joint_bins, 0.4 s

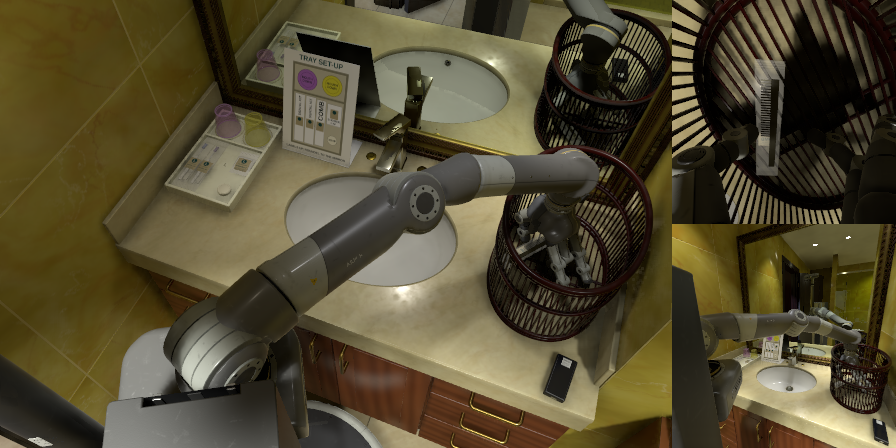R joints 52 85 -43 36 22 81 56, 376 -688 38, -2 -1 -100, -92 -40 3, 64, tips 0 -46 173, 30 121 161, 0 42 174, -30 121 160. Torso joints 865. Base. Camera -277 -169 1184, 57 -3 -82, -12 -99 -5

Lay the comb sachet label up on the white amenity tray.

129 130 128 125 128 128 129 97 128 131 129 128 126 129 128 123 128 128 127 129 128 128 128 128
